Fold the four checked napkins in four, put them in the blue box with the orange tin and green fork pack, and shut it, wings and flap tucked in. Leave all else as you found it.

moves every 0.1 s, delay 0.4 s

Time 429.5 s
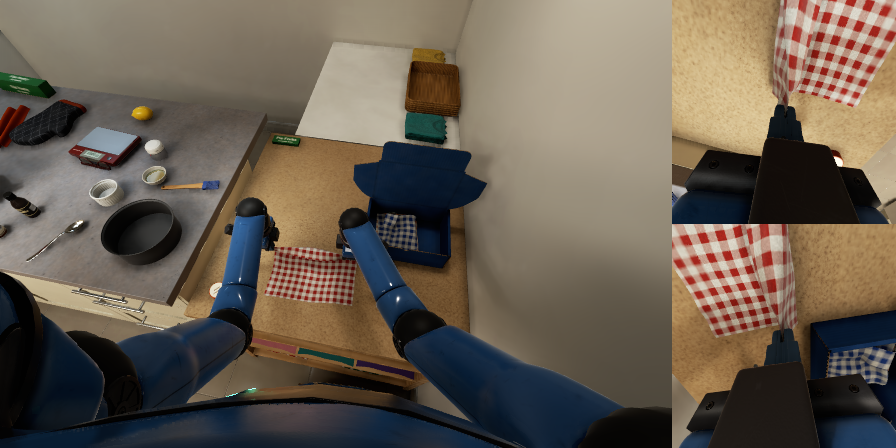C556 R514711362501600508512492599002e541637283 L448711370501600507487507401002e449644286 E507556

R498508483494500501500 L498507484495500501500
R498508485496500501500 L498508485496500501500
R498508487497500500500 L498509486497500500500
R498509487497500500500 L498510487497500500500
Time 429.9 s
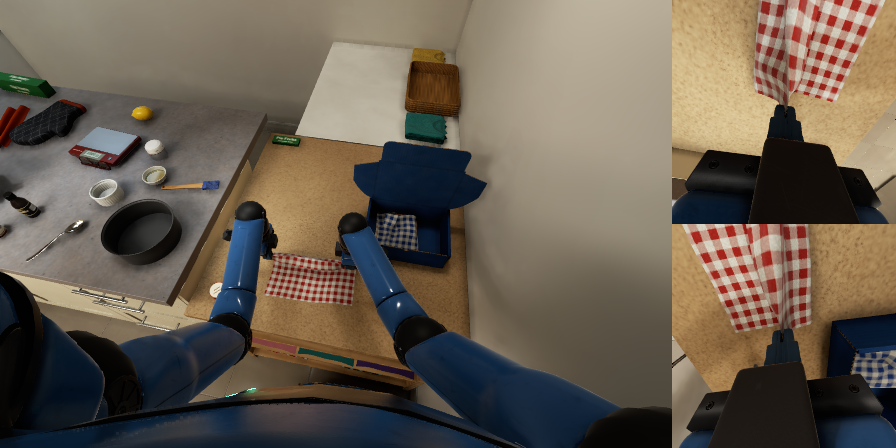C556 R513713354500600500513500599002e541638281 L447712363500600499487499401002e449644284 E507556

R498511487 L498511487
R498511489498500501500 L498511489498500501500
R499510491 L499509491
R500507494499500500500 L500507494499500500500
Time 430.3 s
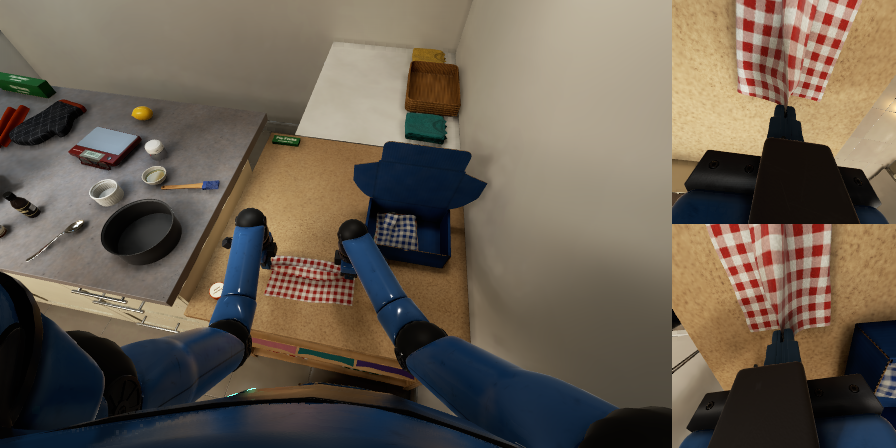C556 R512716348500600493513507599002e541639279 L446716356499600493487493401002e449645281 E507556

R500505496 L500505496499500500500
hold
hold
hold
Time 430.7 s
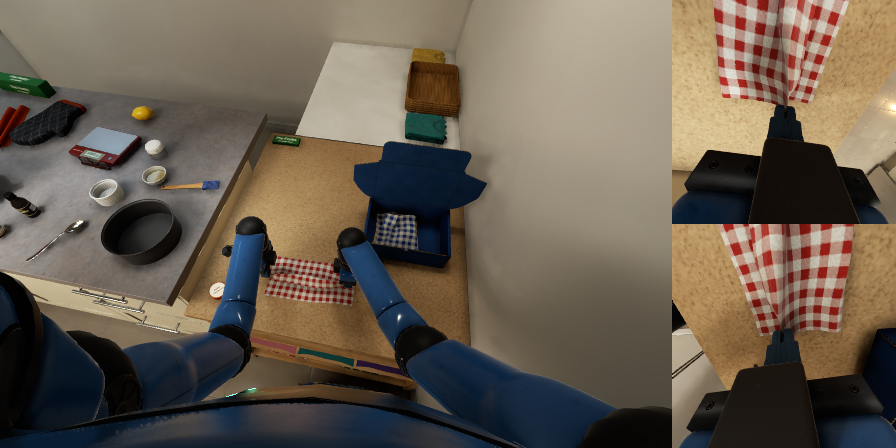C556 R512721343499600491513510599002e541640278 L445721352498600490488490401002e449646279 E507556

hold
R500501500 L500501499
R500502500 L500503499
R501504499 L500505499
R501506499499500500500 L501507499
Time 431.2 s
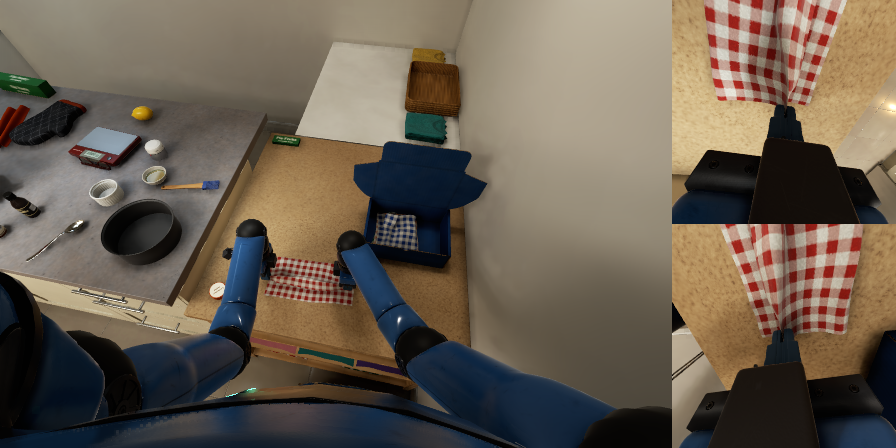C556 R512722343499600490513510599002e541640278 L445722351498599490488489401002e449646279 E507556

R501508499 L501508499
R500509500 L500509500
R500509500501499500500 L500509501501500499500
R500509501503499500500 L500509502502500499500
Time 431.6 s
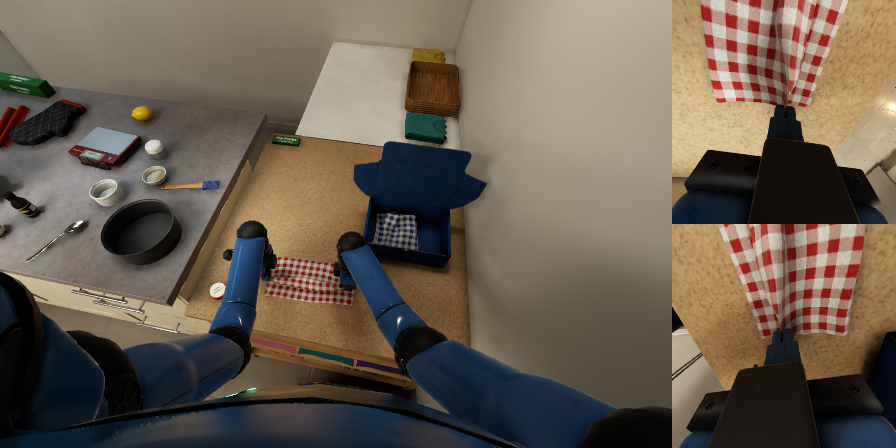C556 R512724342499599490513510599002e541640278 L445724351498599490488489401002e449646279 E507556

R501508502503500500500 L500508502503500500500
R501507503503500500500 L501507502503500500500
R500505503 L501505502502500500500
R500504501501500500500 L500505501501500500500
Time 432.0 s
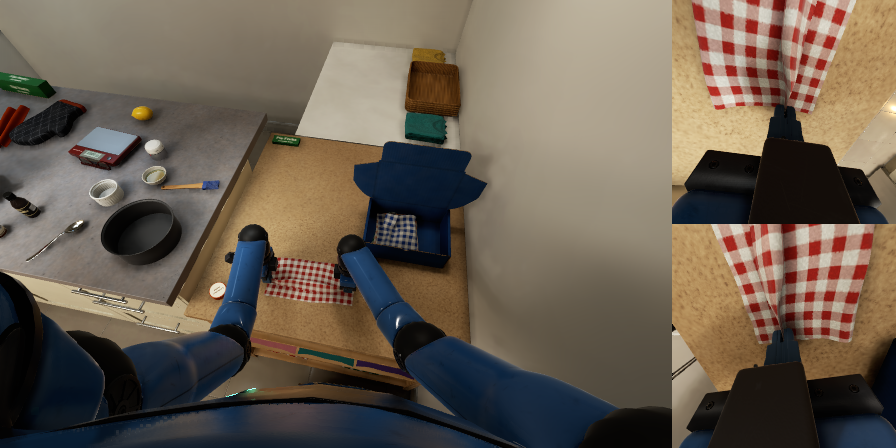C556 R512728342499600491512509599002e541639279 L445728351499600491487491401002e449646280 E507556

hold
hold
hold
hold
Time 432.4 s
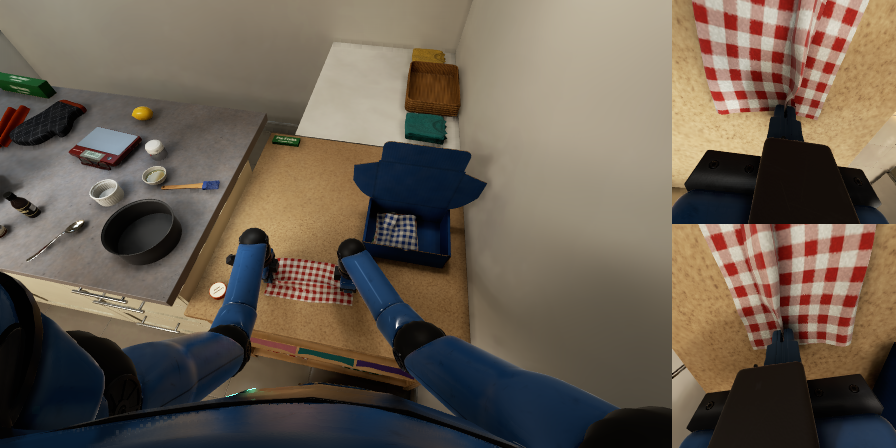C556 R512731344499600494512506599002e540639280 L445731352499600494488494401002e449646280 E507556

hold
hold
R500500500500500500510 L500500500500500500510
hold
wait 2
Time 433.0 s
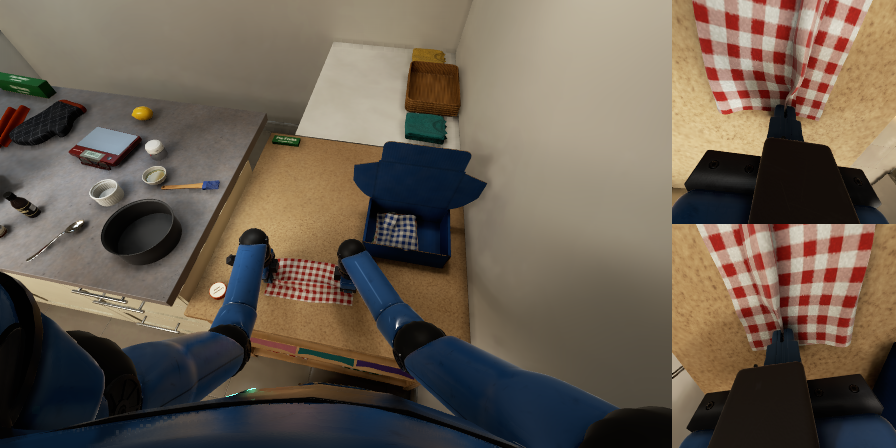C556 R512731344499600494512506599002e540639280 L445731352499600494488494401002e449646280 E507556

hold
hold
R500499500500500500510 L500500500500500500510
L500499500
R500499500500500500508 L500498500500500500508
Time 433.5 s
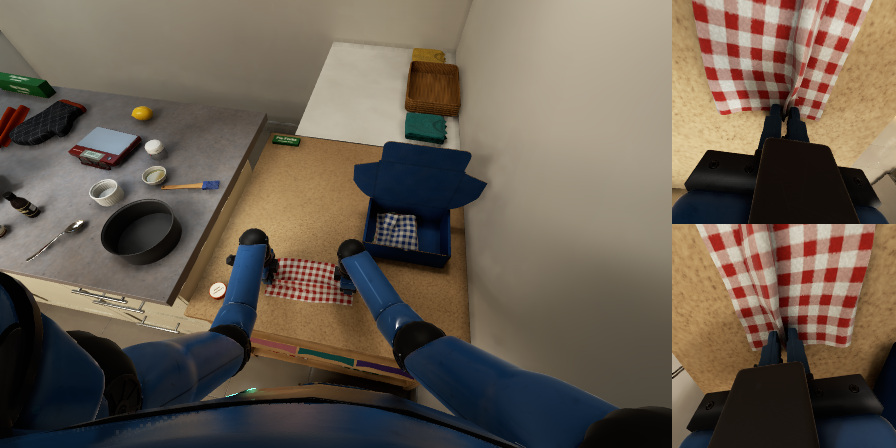C556 R512731344499600494512506599012e540639280 L445731352499600494488494401012e449646280 E507556

R500499500
R500498500 L500499500
R500498500 L500498500
R500496500 L500496500
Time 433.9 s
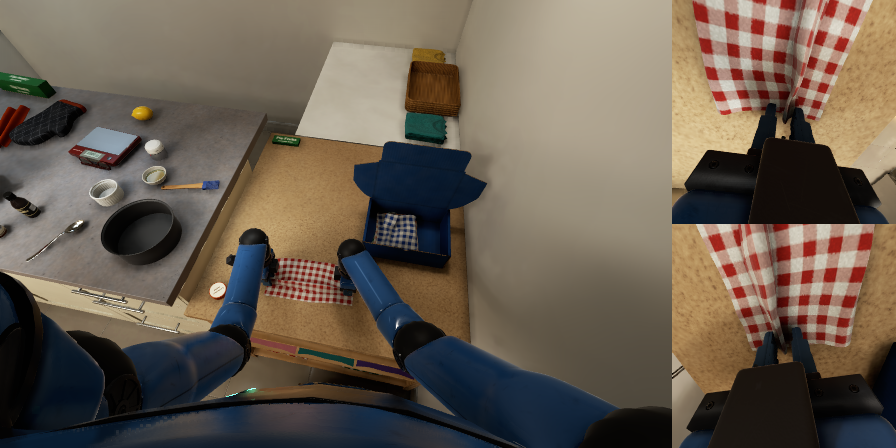C556 R512731344499600494512506599030e540639280 L445731352499600494488494401030e449646280 E507556

R500494500 L500495500
R500491500500500500506 L500491500500500500506
R500487500 L500486500
R500484501500500500514 L500483500500500500514
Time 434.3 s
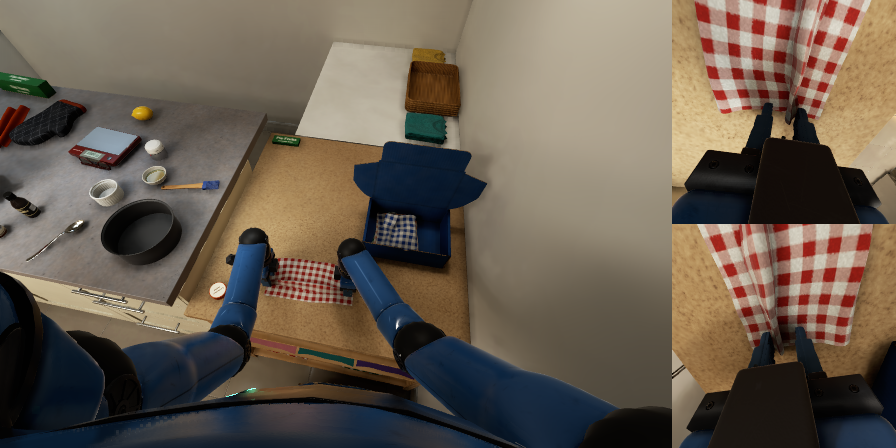C556 R512730344499600494512506599030e541639279 L445730352499600494488494401030e449646280 E507556

R500482501 L500482500
R501483500 L501484501
R501487500 L501487501
R500493500 L500492501
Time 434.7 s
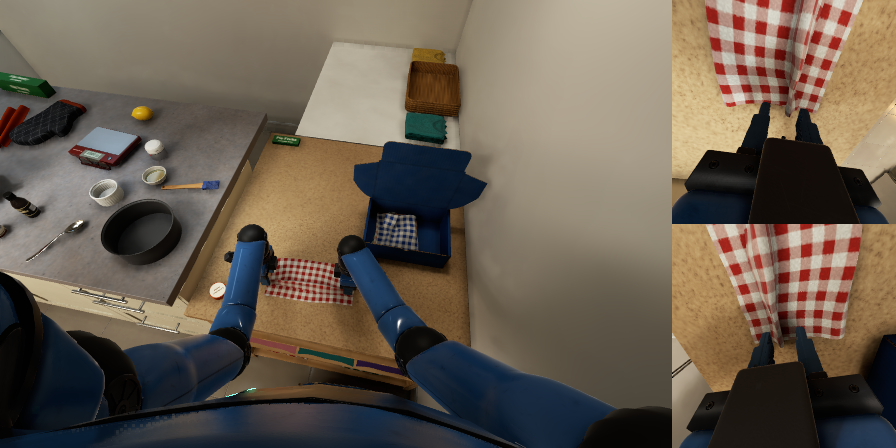C556 R512724344499600495512506599044e542640277 L445724352499600494488494401044e449646278 E507556

hold
R500499500
hold
hold
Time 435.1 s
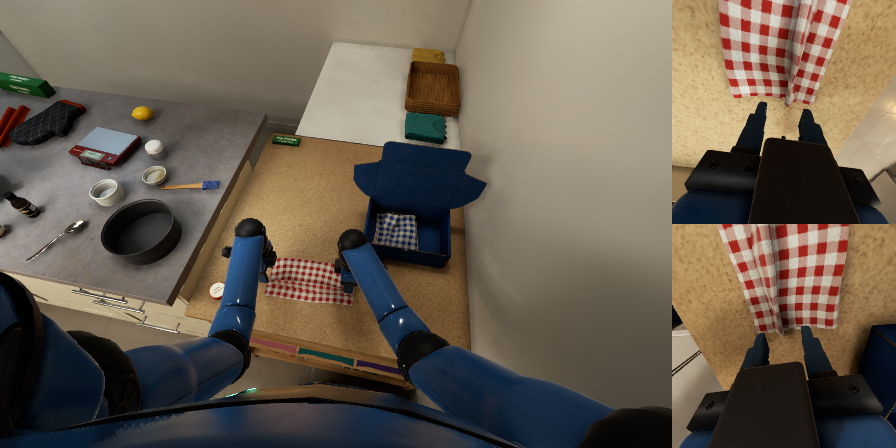C556 R512719344499600495512505599044e542641276 L446719353499600494488494401044e449646277 E507556

R499500501500499500500 L501500499501498500500
R497500502501497500500 L503500498502496499500
R495501504502494500500 L506500497502493499500
R494501505502492499500 L508500496503490499500
R493500507502491499500 L509500496504488498500
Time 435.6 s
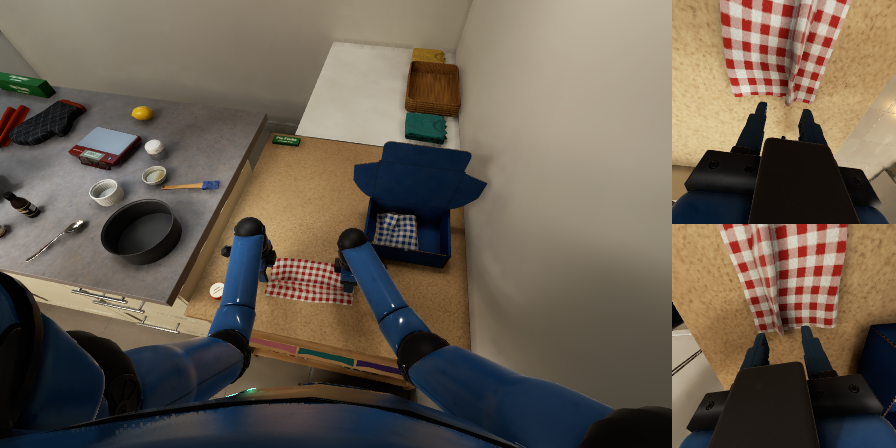C556 R512718344499600494512506599044e542641276 L445719353499600495488494401044e449647277 E507556

R492500507503489499500 L510501496505487498500
R491500507503488500500 L510501496505486498500
R491501507503489500500 L510501495505486498500
R491501508503489499500 L510500495505486498500
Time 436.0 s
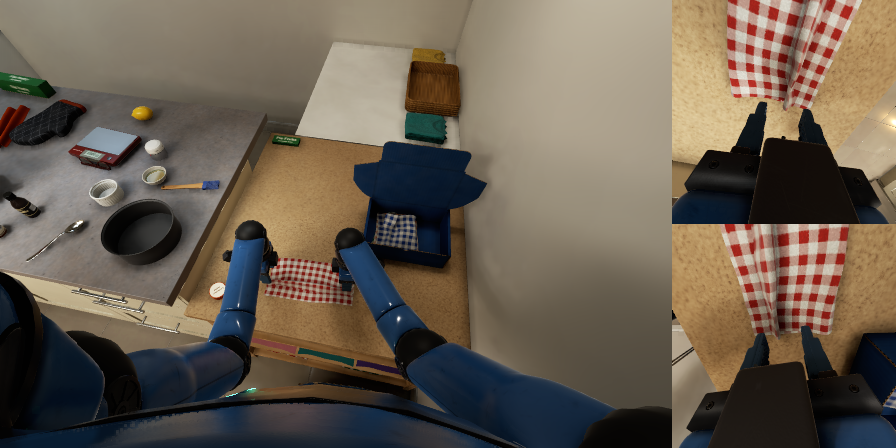C556 R510719346500600497502503600044e540640278 L448719352501600499500499400044e449648273 E507556

R491501508503488499500 L511500495504485498500
R491500508503489499500 L511501496504486498500
R492500508503489500500 L510501496505486498500
R491500508503489500500 L509501495505486498500
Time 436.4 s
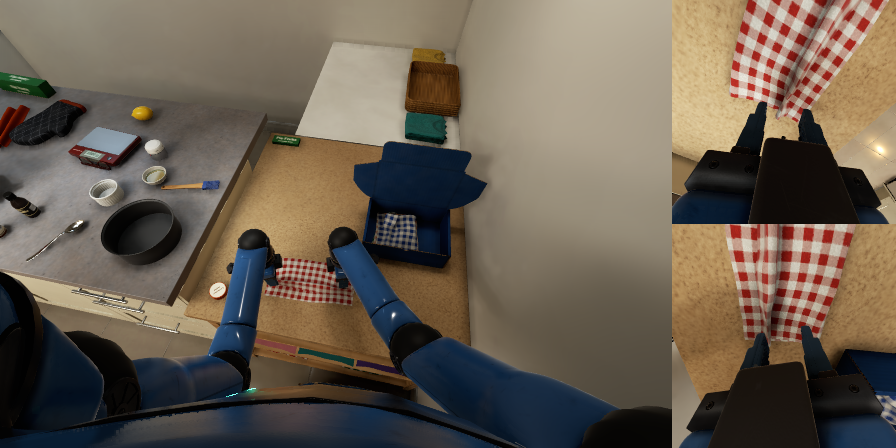C556 R506719350501600501485499599044e538638280 L453719350504600507522506403044e450649266 E507556

R491501507503489499500 L510500495505486498500
R492501507503490499500 L509500496504487498500
R493500506502491500500 L507500497504489498500
R495500504501493500500 L505501497503493499500
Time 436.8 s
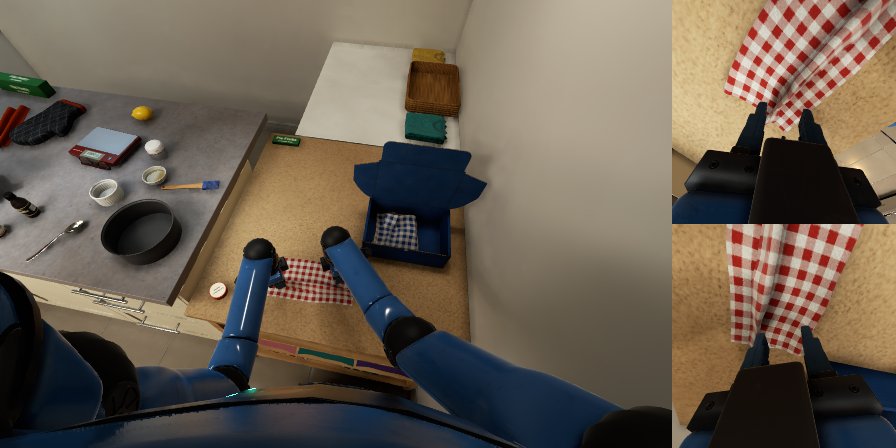C556 R502720353502600506468495595044e535636282 L457719348504599515543512411044e450650259 E507556

R497500503501496500500 L504500498502495499500
hold
hold
hold
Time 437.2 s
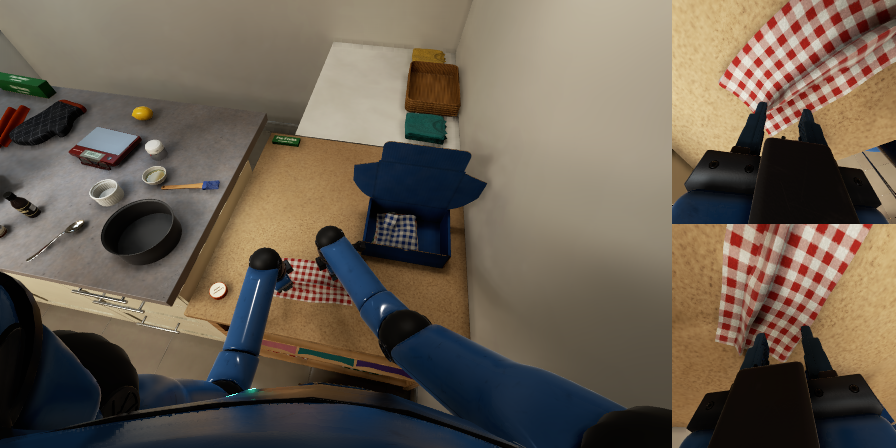C556 R499720356502600510454492588044e533635284 L461720346503598522559516421044e450650255 E507556

hold
R500499500 L500499500
Re501506498 Le500504500
Re502510497 Le500508500
Re502513496 Le500510499
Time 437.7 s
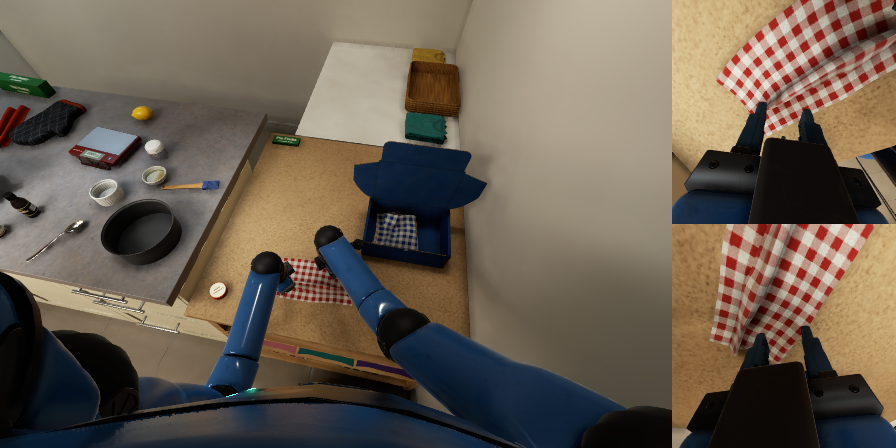C556 R498720357501599510452492587044e533635285 L462720346503597523562516423044e450650254 E507556

Re502513496 Le500511499
R500499499e502515496 Le500512500
Re502517496 L500499500e500514500
Re502519497 Le500516500
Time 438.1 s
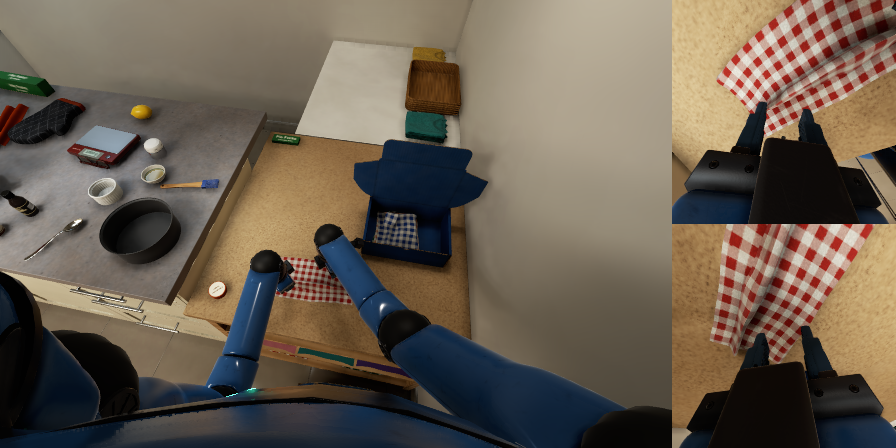C556 R498717357501599511452491587044e534635283 L462717346503597523562516423044e450650254 E507556

Re501520497 Le500518500
Re501520498 Le500519501
Re501521498 Le500519501
Re501521499 Le500520502
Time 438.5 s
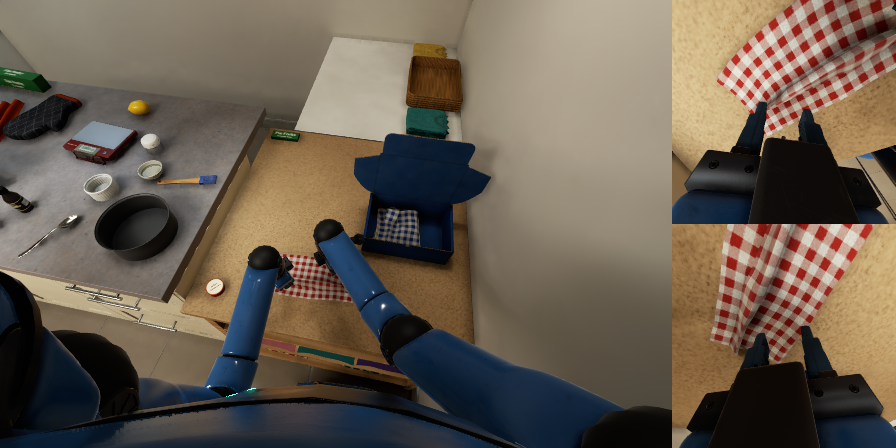C556 R498711357501599511452491587044e535637282 L462710346503597523562516423044e450650253 E507556

Re500521499 Le500520503
Re500520500 Le500520503
Re500520500 Le500520504
Re499520501 Le501520504
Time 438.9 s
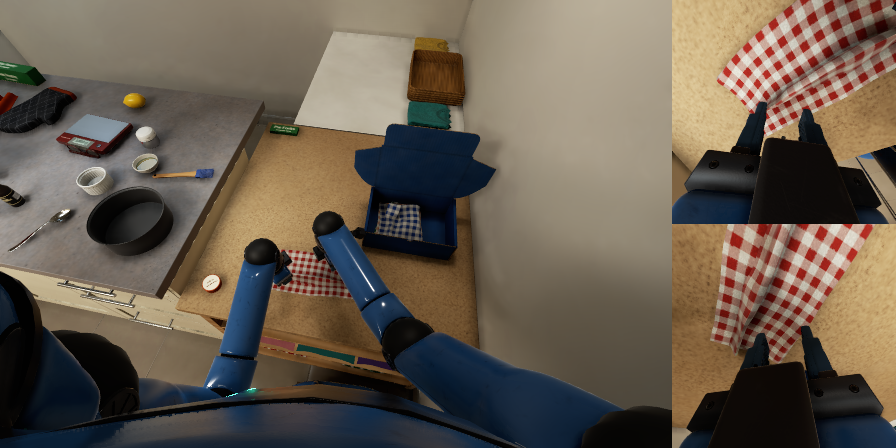C556 R498702357501599510452491587044e535637280 L462702346503597523562516423044e450650253 E507556

Re499519501 Le501520505
Re499519502 Le501520505
Re499519502 Le501520506
R500500500e499518503 Le501520507
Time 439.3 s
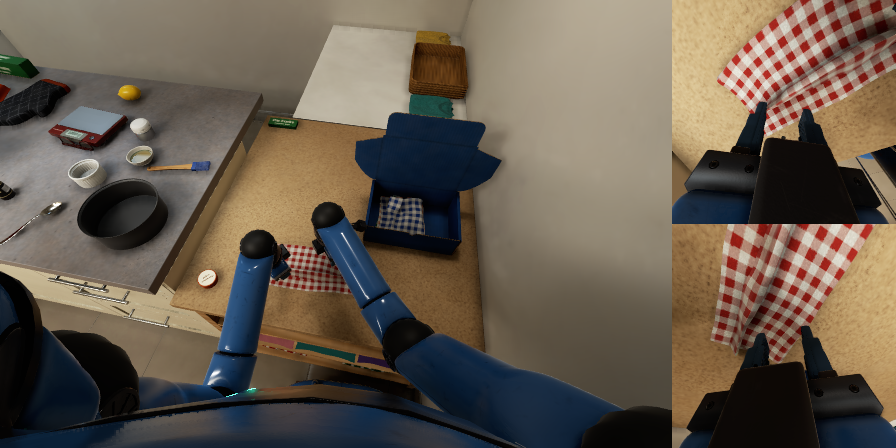C556 R498693357501599510452491587044e535638280 L462693346503597523562516423044e450650254 E507556

Re498518503 Le501520507
Re498518503 Le501520508
Re498518503 Le501520508
Re498515503 L500500500e501517508
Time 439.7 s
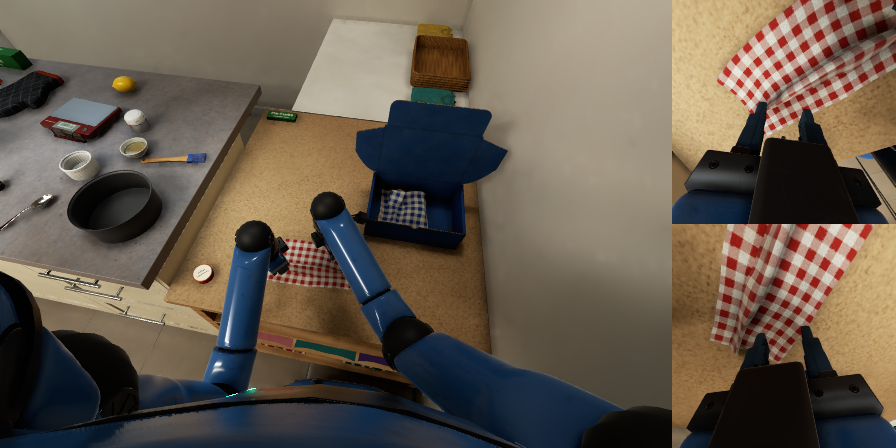C556 R498684357501599511452491587044e535637281 L462684346503597523562516423044e450650256 E507556

R500500500e498511503 Le501513506
Re499508502 Le501509505
R500501500e499507502 Le501508504
Re499505501 L500501500
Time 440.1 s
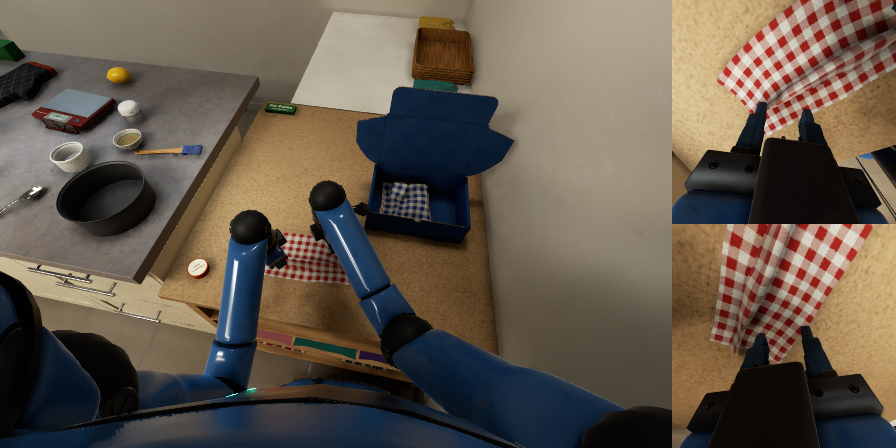C556 R498675357501599511452491587044e534636282 L462675346503597523562516423044e451650259 E507556

hold
hold
hold
R499501500500498500500 L501500499499499500500
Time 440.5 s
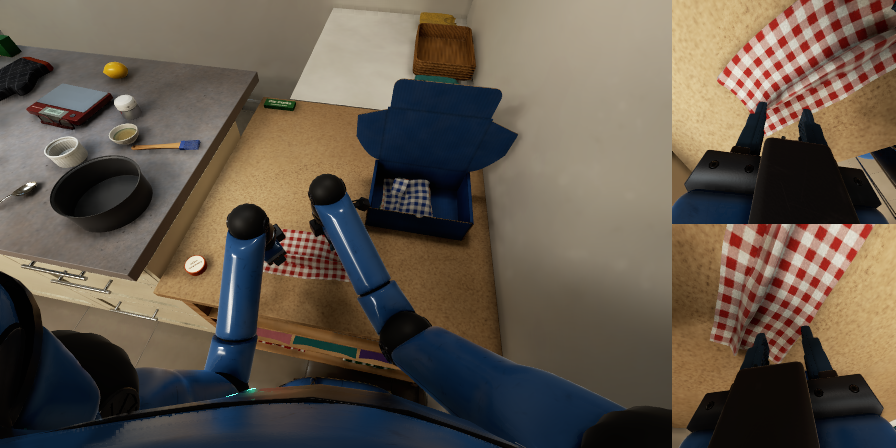C556 R498672357501599510452491587044e534636283 L462671346503597523562516423044e451649261 E507556

R498501501499496500500 L503501498499497500500
R496501502499493500500 L505501498500494499500
R495501503499491500500 L506501497500492499500
R493501504498489500500 L507501496499491498500
R492501504498487500500 L508501495498490498500
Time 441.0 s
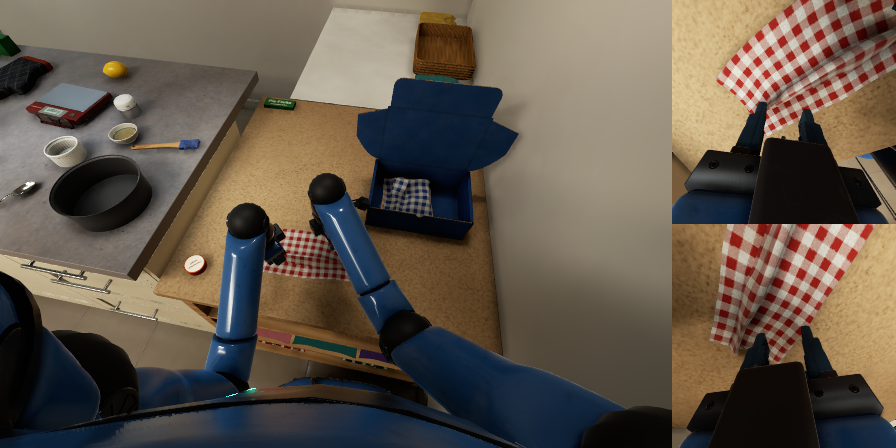C556 R498672357501599510450492586044e533635284 L462671346503597522563515424044e451649261 E507556

R492501504498486500500 L508501495498489498500
R493501504498486500500 L509502496499489498500
R493501504498487500500 L509502496499489498500
R492501504498487500500 L509501495499489498500
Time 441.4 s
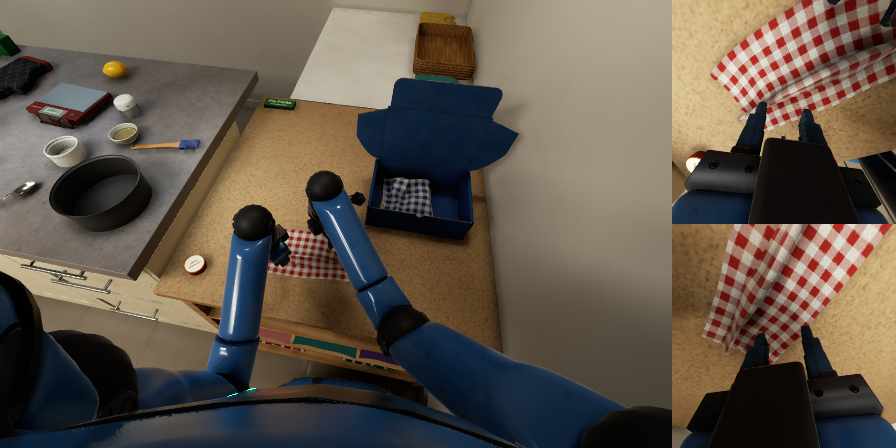C556 R495672359500600508438494578044e532633286 L465672344502598522572513432044e451649261 E507556

R492501505498487500500 L508501495499489498500
R492501504498487500500 L508502495498490498500
R492501504498487500500 L509502495498490498500
R493501504498486500500 L509501495499489498500
